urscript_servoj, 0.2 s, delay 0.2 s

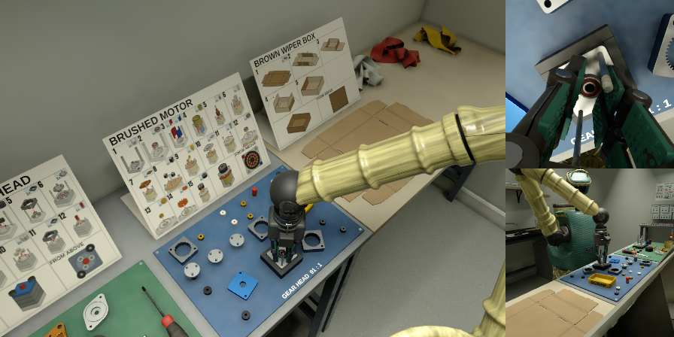R joints 157 27 32 129 -45 -52 83, 533 -126 47, 1 0 -100, -45 -89 -1, 19. Torso joints 448. Camera 113 147 890, 61 -28 -74, -40 -92 1
servoj([2.7325, 0.4664, 0.5600, 2.2599, -0.7937, -0.9064, 1.4409])
rq_move(213)
set_torso([0.448])

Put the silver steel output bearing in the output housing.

rq_move(178)
